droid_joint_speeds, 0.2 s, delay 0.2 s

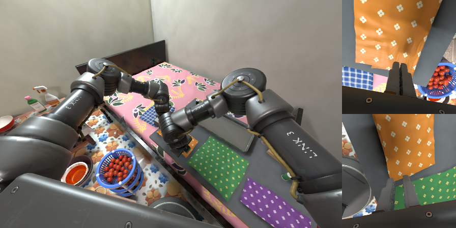R joints 96 -17 -120 103 -75 -11 150, 425 9 813, 29 -17 -94, 81 -48 34, 16. L joints 93 15 -121 86 -59 4 46, 550 156 788, 1 0 -100, -90 44 -1, 2. Torso joints 702. Base. Head 12 47. Camera 129 17 1398, 67 15 -73, 21 -98 0

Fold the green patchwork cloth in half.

[0.00, -0.01, 0.00, 0.01, -0.01, 0.00, 0.02, 0.86, 0.01, 0.01, 0.01, 0.03, -0.01, -0.01, 0.02, 0.94, 0.000, 0.000, 0.000, 0.00, 0.00, 0.00]
